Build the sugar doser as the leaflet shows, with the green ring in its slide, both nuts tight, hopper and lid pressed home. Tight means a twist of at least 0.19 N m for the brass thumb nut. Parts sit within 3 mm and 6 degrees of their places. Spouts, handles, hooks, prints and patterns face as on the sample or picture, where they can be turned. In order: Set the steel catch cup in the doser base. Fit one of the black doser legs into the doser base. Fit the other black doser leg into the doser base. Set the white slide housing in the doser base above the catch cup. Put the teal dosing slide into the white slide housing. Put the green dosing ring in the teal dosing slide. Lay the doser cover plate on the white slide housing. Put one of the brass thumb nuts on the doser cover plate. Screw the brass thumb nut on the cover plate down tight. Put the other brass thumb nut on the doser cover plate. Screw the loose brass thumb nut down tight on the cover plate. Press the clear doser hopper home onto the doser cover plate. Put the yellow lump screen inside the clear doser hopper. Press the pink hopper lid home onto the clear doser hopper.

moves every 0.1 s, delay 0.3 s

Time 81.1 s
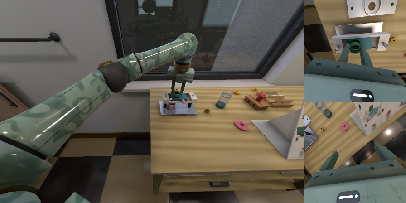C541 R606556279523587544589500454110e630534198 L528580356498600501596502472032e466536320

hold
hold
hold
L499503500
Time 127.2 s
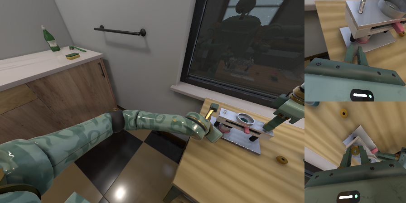C541 R607580305501600500408501461025e623527235 L570603317570562536545500411014e461577312

R497498503499554502500
R497498503499553502500
R497498503500554502500
R497498503500555502500
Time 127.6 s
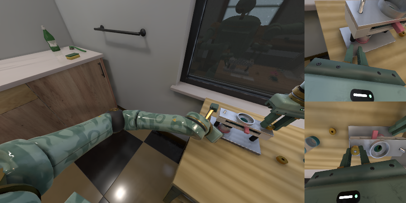C541 R607580305501600500409501542025e622522235 L570603317570562536545500411014e461577312

R497498503499554502500
R497498503499554502500
R497498503500554501500
R496498503499554501500e492483502
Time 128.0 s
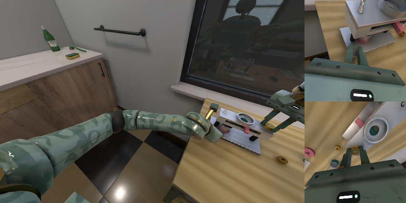C541 R608580305501600500468501595025e620517235 L570603317570562536545500411014e461577312

R496498503499542501500e492485503
R496498503500520501500
R497498503500505501500
hold
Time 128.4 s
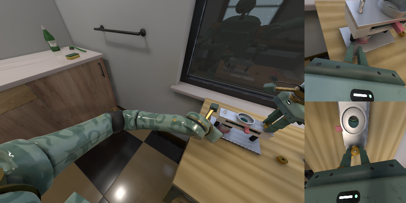C541 R608580305501600500546500589025e618511235 L570603317570562536545501411014e460577312

hold
R496498503500492501513
R496498503500481501500
R498499501501466500500
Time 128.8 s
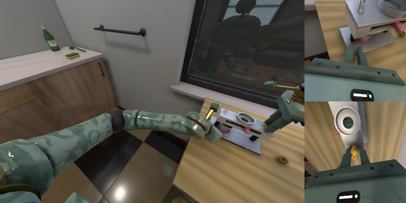C541 R608579305501600500555500584025e617509235 L570602317570562536545500411014e461577312

R501500499501453500500
R501500499501447499500
R500501500501446499500
R500500500501446500500
